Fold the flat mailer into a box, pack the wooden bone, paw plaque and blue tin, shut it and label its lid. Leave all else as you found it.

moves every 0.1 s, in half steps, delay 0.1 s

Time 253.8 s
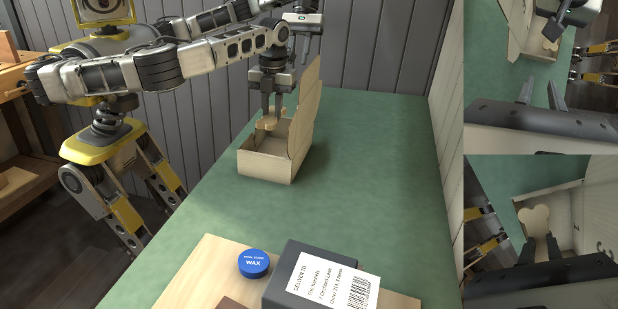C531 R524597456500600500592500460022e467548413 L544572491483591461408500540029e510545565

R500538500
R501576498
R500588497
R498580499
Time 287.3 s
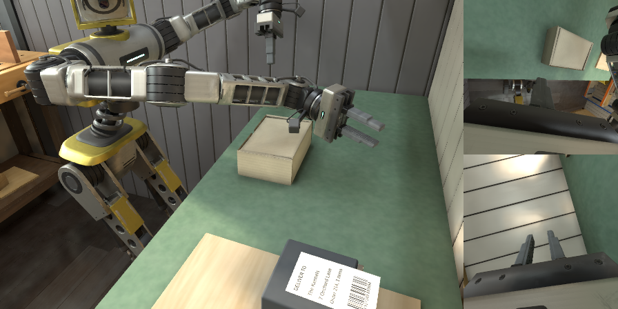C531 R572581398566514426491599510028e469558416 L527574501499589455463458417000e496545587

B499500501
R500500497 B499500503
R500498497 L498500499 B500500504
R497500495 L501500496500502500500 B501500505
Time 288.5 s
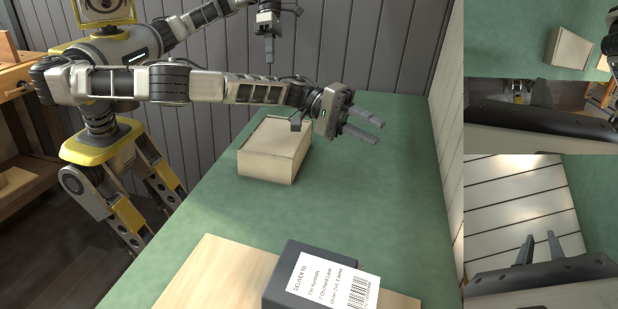C531 R573581401568514428490599510028e471557414 L527574503500589455464458417000e493544588

R486500473500506500500 L499500482500506500500 B500500514
R484500472500504500500 L501500480500506500500 B500500515
R482500468500506500500e489486478 L502500476500506500500 B500500516
R481500467500506500500 L502500476500506500500 B500500517
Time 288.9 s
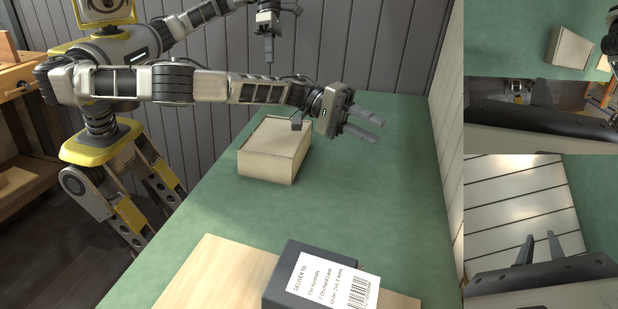C531 R574581402568514428490599510028e473556412 L527574504500589455465458416000e492543589

R480500464500506500500 L503500474500506500500 B500500518
R477500461500506500500 L504500473500506500500 B500500518
R477500458500508500500 L503500471500506500500 B500500519
R477500458500508500500 L501500470498506499500e512488479 B500500520
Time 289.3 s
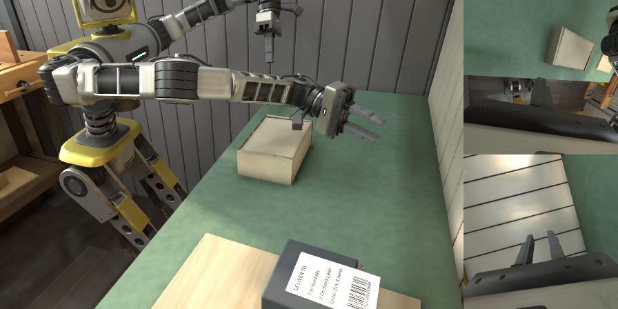C531 R574581403569514429490599510028e475554410 L527574504500589455465458416000e490541589

R477500458500508500500 L502500468498508499500 B500500520
R474500456500508500500 L502498468500508500500 B500500521
R474500453500508500500 L504500467500508500500 B500500522
R474500453500508500500 L504500467500508500500 B500500522
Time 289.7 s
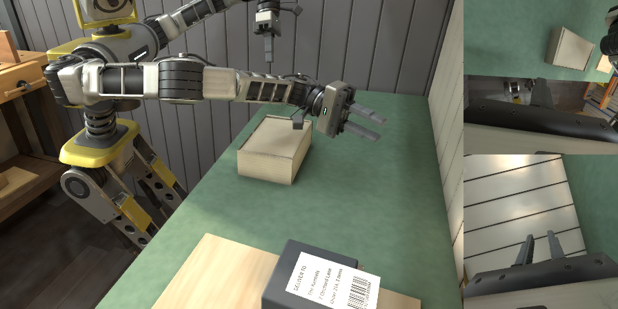C531 R575581404569514429490599510028e477553407 L527574505500589455466458416000e487539589

R473500450500508500500e485488470 L503500464500508500500 B500500522
R472500449500510500500 L502500463500508500500 B500500523
R472500449500510500500 L503500464500508500500 B500500524
R472500449500508500500 L503500464500510500500 B500500524
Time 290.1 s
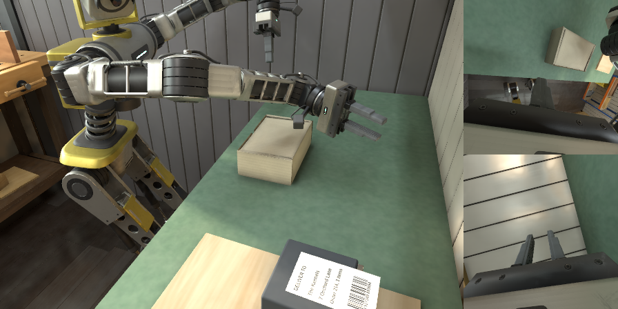C531 R575581405569514429490599510028e480551405 L527574506501589455466458416000e485538588

R470500445500510500500 L503500461500510500500 B500500524
R470500445500510500500 L504500460500510500500 B500500524
R470500445500510500500 L503500461500510500500 B500500524
R470500445500510500500 L503500461500508500500 B500500524
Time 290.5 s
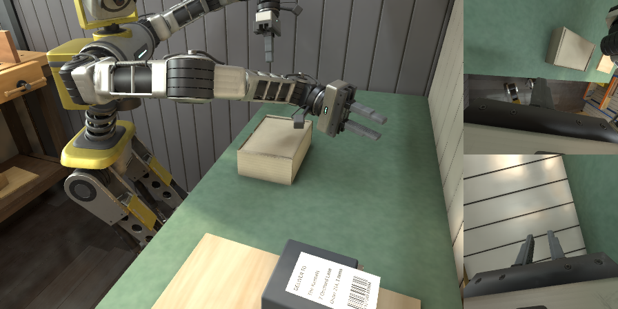C531 R576581405570514430491599510028e483551402 L527574506500589455466458416000e483537586

R470500445500510500500e481492469 L504500460498508499500 B500500524
R470500445500510500500 L504500460498510499500 B500500524
R470500445500510500500 L503500461500510500500 B500500524
R470500445500510500500 L503500461500510500500 B500500524
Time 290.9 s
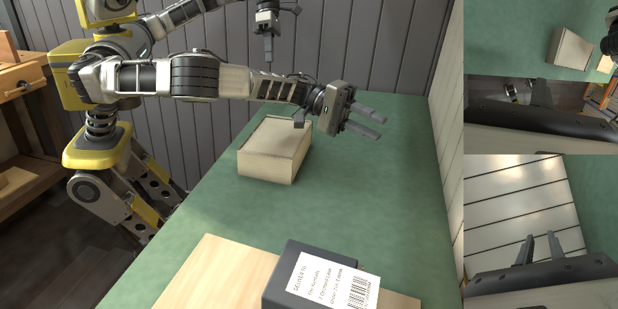C531 R576581405570514429491599510028e485549400 L527574506501589455466458416000e480537585

R470500445500510500500 L504500460500510500500 B500500524
R469500446500510500500 L503500461500508500500 B500500524
R470500445500510500500e477494468 L503500461500508500500 B500500524
R470500445500510500500 L503500461500510500500 B500500523
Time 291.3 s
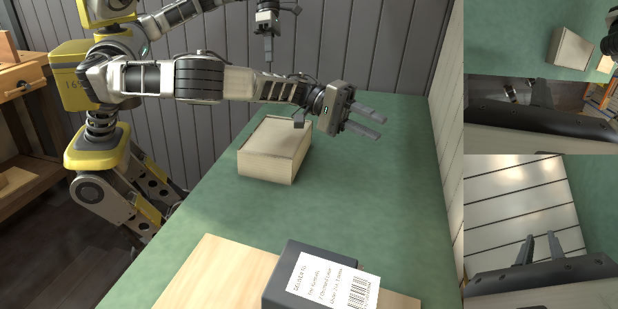C531 R576581405570514430491599510028e487550398 L527574506501589455467458416000e477537583

R471500446500510500500 L503500461500510500500 B500500522
R471500446500510500500 L503500461500508500500 B500500522
R472500449500508500500 L504500463500508500500 B500500522
R470500451500508500500 L503500464498508499500 B500500522
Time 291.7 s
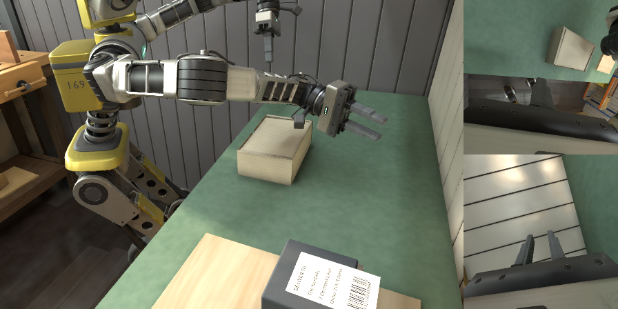C531 R576581405569514429491599510028e489549396 L527574506500589455467458416000e475537580

R472500449500510500500 L503500464498508499500e512494469 B500500521
R473500450500510500500 L503500464500510500500 B500500520
R475500452500508500500 L503500464500510500500 B500500519
R474500453500508500500 L504500467500508500500 B500500518
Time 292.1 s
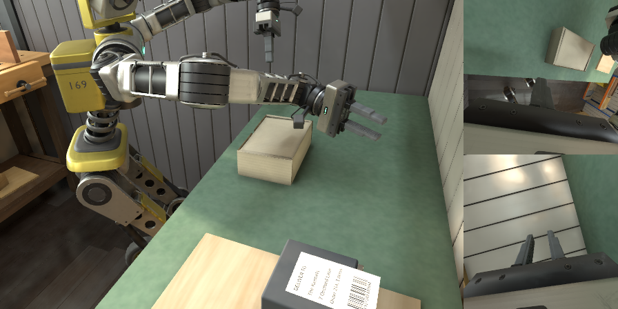C531 R575581404569514429491599510028e490550394 L527574506500589455466458416000e472537577

R474500456500508500500e479496478 L502500468500506500500 B500500518
R477500458500508500500e479496478 L501500470500506500500 B500500517
R479500460500508500500 L503500471500508500500 B500500516
R479502460500506500500 L503500471500508500500 B500500516
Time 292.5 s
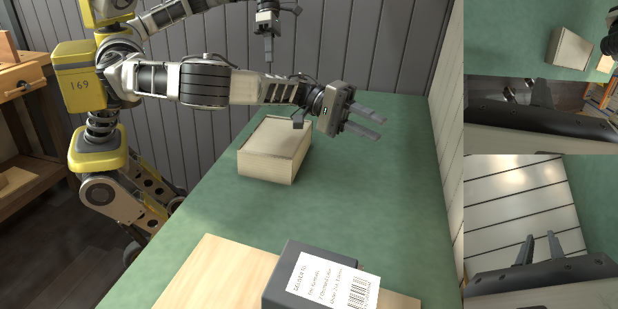C531 R575581404569514429491599510028e490550393 L527574505500589455466458416000e470537574

R479500462500506500500 L503500474500506500500 B500500515
R481498467500506500500 L502500476500506500500 B500500513
R482500468500506500500 L502500476500506500500 B500500512
R482500468500506500500 L503500477500504500500 B500500512
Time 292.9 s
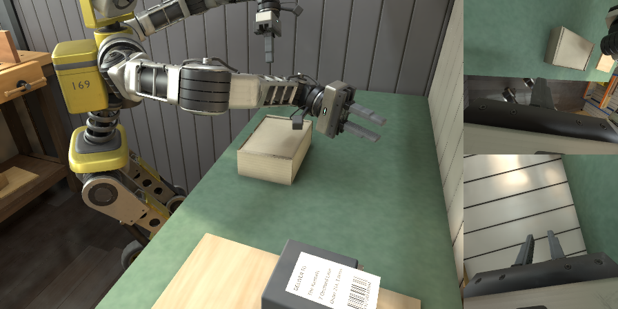C531 R574581403569514429491599510028e490552392 L527574504500589455465457416000e469537571

R483500471500506500500 L502500478500504500500 B500500511
R486500473500504500500 L502500481500504500500 B500500509
R487500474500504500500 L501500483500504500500 B500500508
R488500477500504500500 L500500484500504500500 B500500507
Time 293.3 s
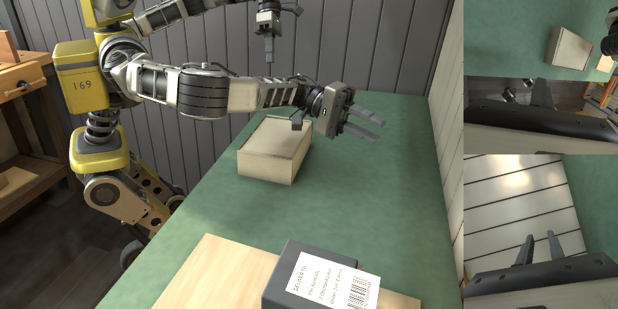C531 R574581402568514428491599510028e489553390 L527574504500589455465457416000e468538568

R488500483500504500500 L501500486500504500500 B500500507
R490500484500504500500 L502500488 B500500505
R493500487 L500500490500502500500 B500500504
R494500488500502500500 L502500491 B500500503
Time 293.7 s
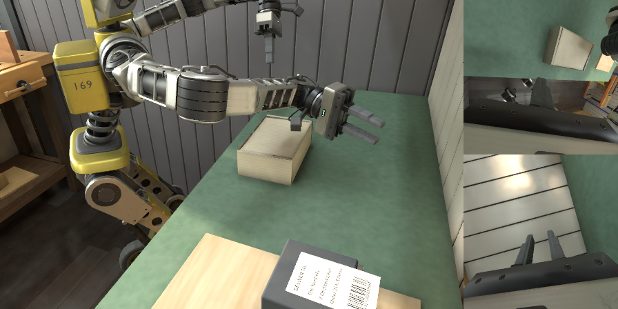C531 R573581401568514428491599510028e489554390 L527574503499589455465457417000e467538566

R495500491 L501500493500502500500
R496500492500502500500 L499500494
R497500495 L501500496
R497500495 L501500496500502497500
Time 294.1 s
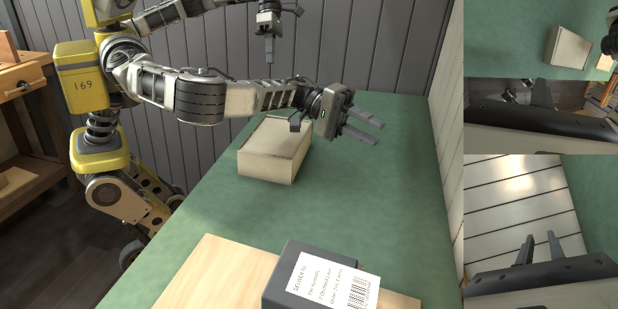C531 R573581399567514427491599511028e488555389 L527574502499589455464457417000e467538565

hold
L500500500500500500500
hold
hold
R484502459496520499500
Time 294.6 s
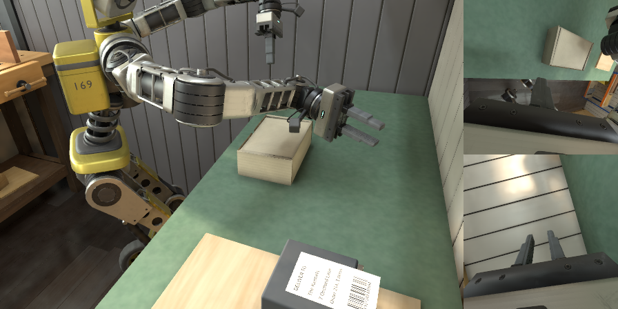C531 R572581399567514427491599510028e487555388 L527574501499589455463458417000e468538564

R470504417494542498500
R462506395493554499500
R458504389491558498500
R456504385490558497500
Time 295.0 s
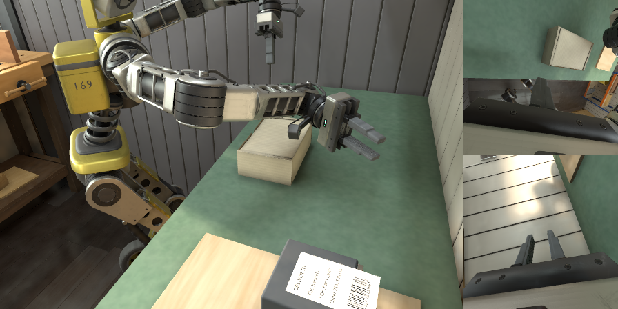C531 R567582383545510412494599509028e488556389 L527574501499589455463458417000e468538564

R456506385491558498500
R460514391491556498500
R465522400491552498500
R474534420494536498500
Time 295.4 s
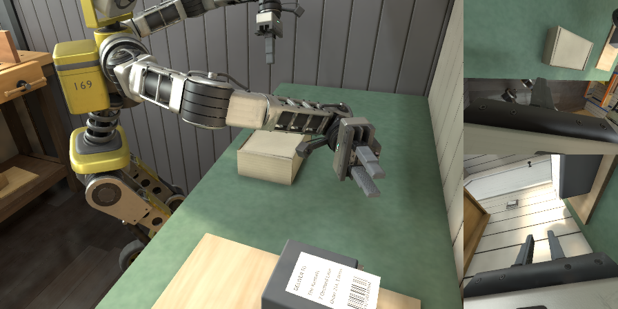C531 R557583358503503400499600503028e491558392 L527574501499589455463458417000e468538564

R485540445498520499500
R494526472500508500500
R501510493
hold
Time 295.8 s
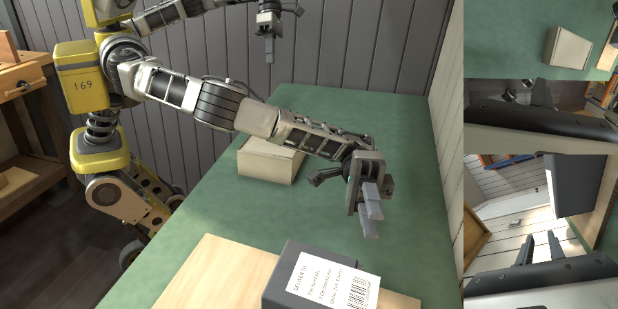C531 R553590345483500401500600500028e496562396 L527574501499589455463458417000e467538564

hold
R495528483
R492552465
R491548457
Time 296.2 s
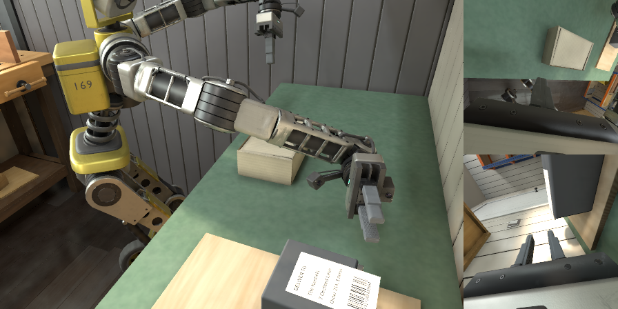C531 R553593344484500401500600500028e496563397 L527574502499589455463458417000e468538564

R492530452
R491514441
R490504436500498500494
R493500451
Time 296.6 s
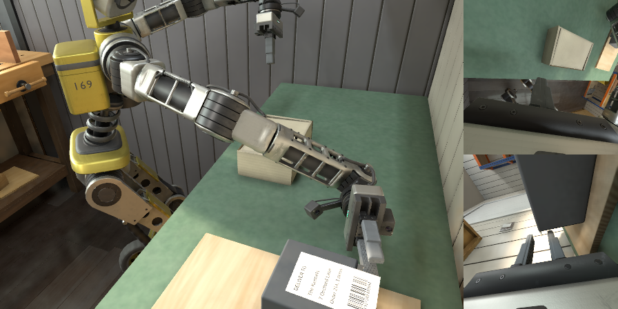C531 R551600332484500401500600500028e497568397 L527574502499589455463458417000e468538564

R496500473500500500478
R499500492
hold
R500502497
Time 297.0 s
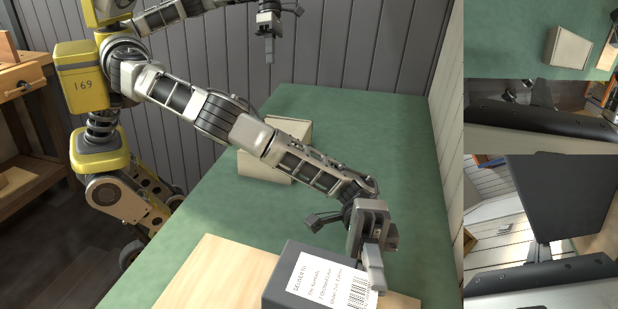C531 R550600325484500401500600500000e496569397 L527574502499589455463458417000e467538564

hold
hold
R494464501
R492428509
R500414538501494498500
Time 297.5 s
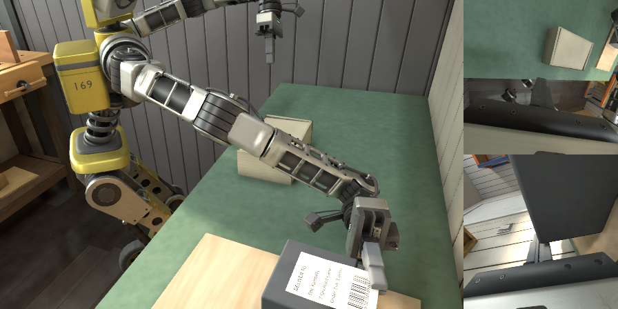C531 R550597325484500401499600500000e495567395 L527575501499589455463458417000e468538564

R512422571500486500500
R525448600498472499500
R534476617498460499500e471486479 Le499500502
R539488624499454502500
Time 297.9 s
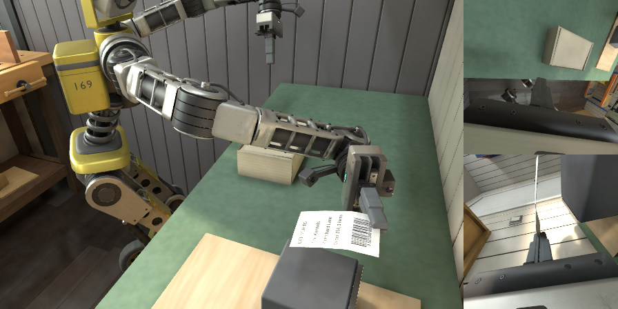C531 R552582340496501400500600501000e486560387 L527574501499589455463458417000e468538564

R541490625499452502500
R542490624498452499500
R542490624498454499500
R541492625500454500500
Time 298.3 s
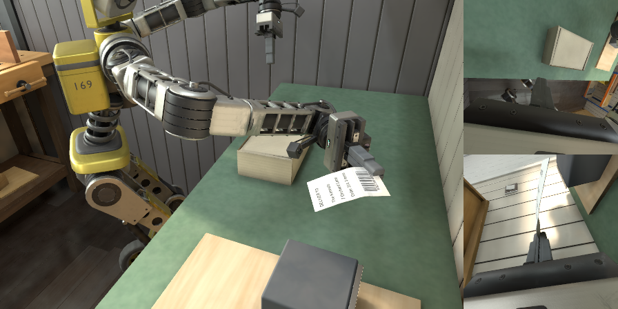C531 R561579367531500405500600500000e483559385 L527574501499589455463458417000e468538564

R540492619500454500500
R534492602500462500500
R527494581500470500500e514490511
R515496545500482500500e506492505
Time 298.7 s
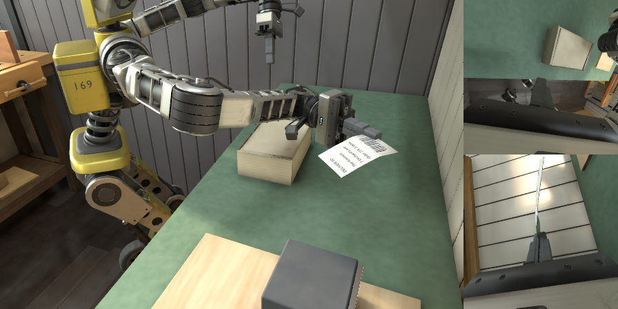C531 R569577392560500420500600500000e486558387 L527574501499589455463458417000e468538564

Re500496500
hold
hold
R500500500
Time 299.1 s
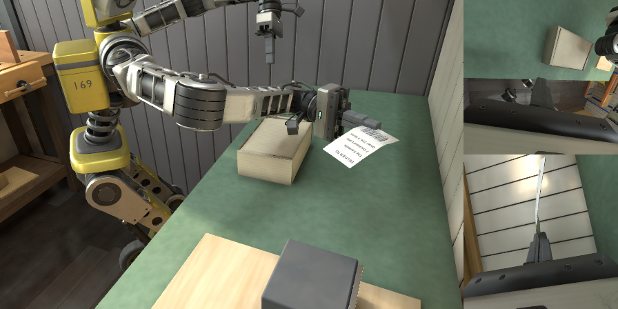C531 R571577398566500425500600500000e487557388 L527574501499589455463458417000e468538564

R503500503 L500500503 B500500499
B500500498
R502500504500498500500 L500500503 B500500496
R503500505 L499500504500498500500 B499500495
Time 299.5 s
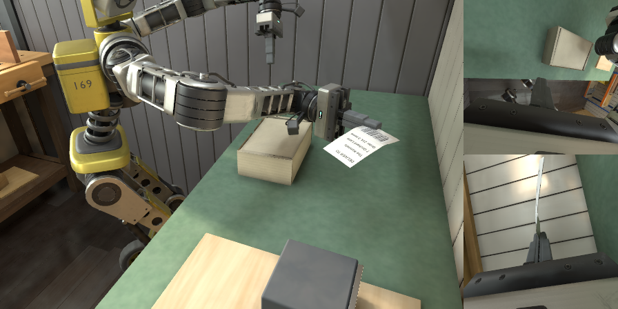C531 R571577398566500425500600500000e488557388 L527574502499589455463458417000e468538564

R505500509 L501500506 B499500493
R507500513500498500500 L501500508500498500500 B500500492
R510502516 L501500511500498500500 B500500490
R513500518500496500500 L500500516500496500500 B499500489
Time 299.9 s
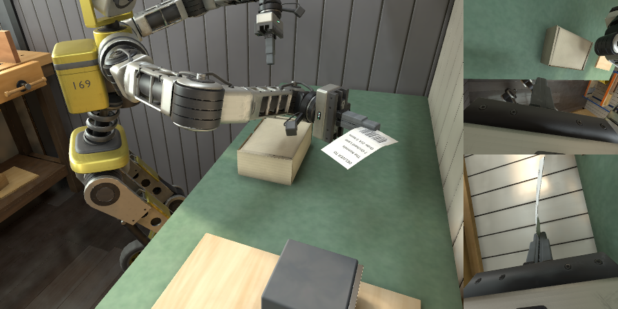C531 R570577397566500425500600500000e486557388 L527574500499589455462458418000e469538564

R514498521500496500500 L501500518500496500500 B499500487
R517500527500496500500 L501498518500496500500 B499500486
R520502529500494500500 L501500521500494500500 B499500485
R521500532500494500500 L501500524500494500500 B499500484
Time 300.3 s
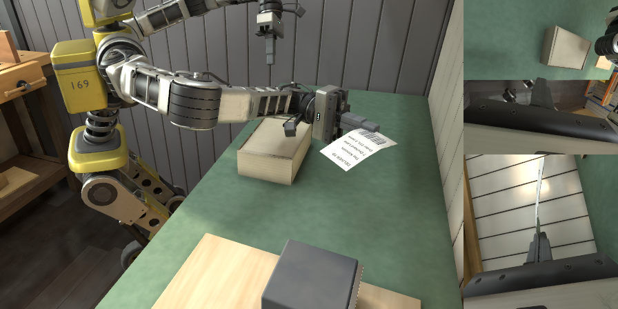C531 R569577395565500424500600500000e485556387 L527574499498589455462458418000e470538565

R521498535500494500500e522492520 L500500526500494500500 B499500482
R525500538500494500500e526486526 L501500527500494500500 B498500481
R527500540500492500500e526490526 L502500530500494500500 B498500481
R527498543500492500500 L501498531500494500500 B498500480
